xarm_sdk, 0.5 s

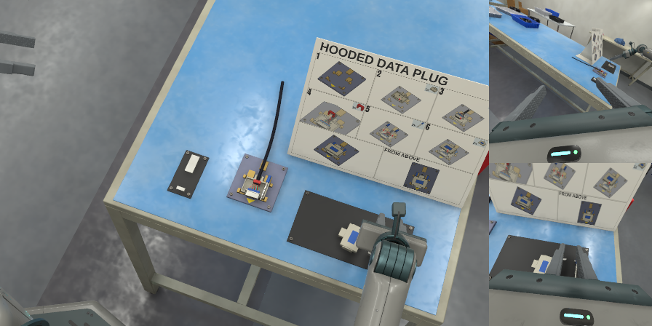R 753 -466 810, 61 22 -76, 34 -94 -1, 28. L 532 377 937, 64 -67 -38, -53 -74 43, 128. Base. Camera 140 -539 2102, 36 28 -89, 62 -78 1
right.set_servo_cartesian([752.8, -465.6, 810.4, -179.6, -40.4, 19.3])
right.set_gripper_position(187)
left.set_servo_cartesian([532.2, 377.0, 937.1, 131.4, -55.2, 7.4])
left.set_gripper_position(850)
base.move(0.0, 0.0, 0.0)

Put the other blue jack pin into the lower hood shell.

right.set_servo_cartesian([756.9, -493.3, 792.4, -180.1, -40.5, 19.5])
left.set_servo_cartesian([532.4, 377.0, 937.0, 131.4, -55.3, 7.5])
